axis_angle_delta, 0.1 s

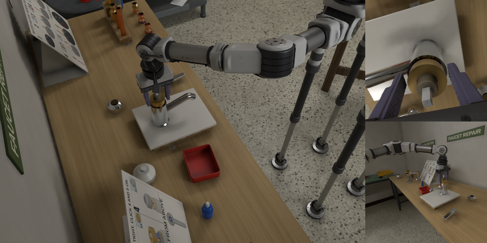R 821 -135 160, -1 1 -100, 100 -4 -1, 60. Base. Camera 1055 677 1068, -23 -59 -78, -91 41 -4

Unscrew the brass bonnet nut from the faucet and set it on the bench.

position: 0.0 -0.1 0.0; rotation: 0.00 0.00 -1.00 29.5
base: 0.0 0.0 0.0
